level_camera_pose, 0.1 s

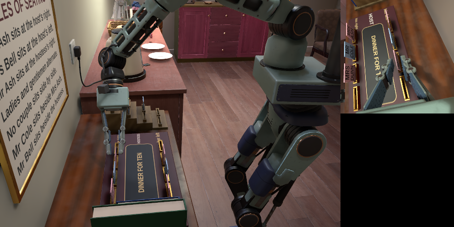R -162 497 722, 7 80 -59, -99 0 -12, 22. Base. Camera 483, 1 46 89, 100 -1 0
R459624431507580441401500488022 B500500500

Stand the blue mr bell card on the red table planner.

R459624431507581441401500488022
